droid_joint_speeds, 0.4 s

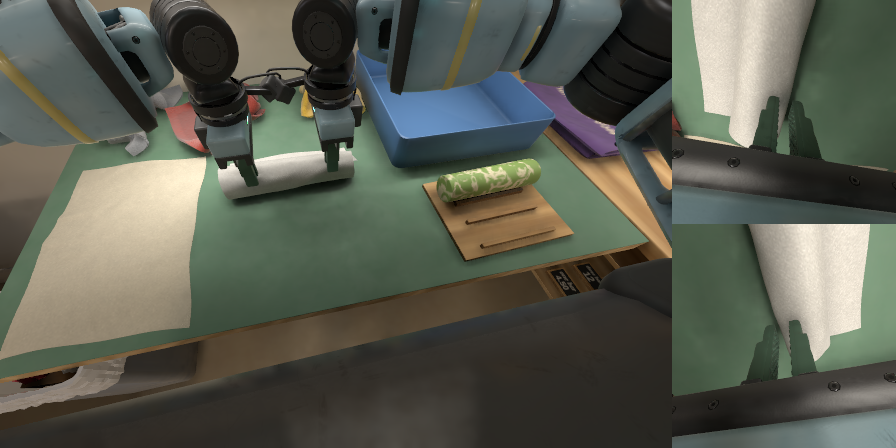R joints 132 22 -95 89 97 -87 -22, 547 -77 63, 1 0 -100, 100 -2 1, 13. L joints 128 20 -91 88 94 -91 -23, 544 68 60, 0 0 -100, -100 1 0, 12. Torso joints 302. Base. Head -12 58. Camera 212 -14 389, 52 -11 -85, -21 -98 0

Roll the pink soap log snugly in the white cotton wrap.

[-0.02, -0.08, 0.02, -0.25, -0.01, -0.03, -0.17, 0.88, -0.01, -0.08, 0.01, -0.25, -0.01, -0.02, -0.17, 0.89, 0.000, 0.000, 0.000, 0.000, 0.00, 0.00]
